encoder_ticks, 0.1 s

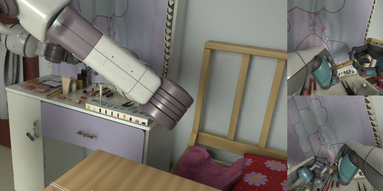R joints 53 52 -56 119 -10 -26 117, 683 -48 213, 34 79 -51, 91 -15 38, 3, tips 24 40 132, 28 72 135, 9 54 88. L joints 85 50 -94 114 -20 -31 137, 705 4 169, 27 -73 -63, -93 -3 -36, 3, tips 24 -41 133, 27 -73 135, 9 -56 79. Torso joints 485. Base. Camera -440 -879 551, 82 46 -33, 51 -86 8
2650,2639,1412,3408,1938,1756,3375,3,24,40,132,28,72,135,9,54,88,3012,2617,979,3341,1824,1697,3610,3,24,-41,133,27,-73,135,9,-56,79,485,0,0,2048

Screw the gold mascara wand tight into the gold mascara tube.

2692,2619,1393,3456,2114,1524,3444,0,25,48,129,29,63,132,9,54,84,3009,2616,979,3339,1822,1698,3612,0,25,-48,130,28,-66,132,9,-56,79,487,0,0,2048
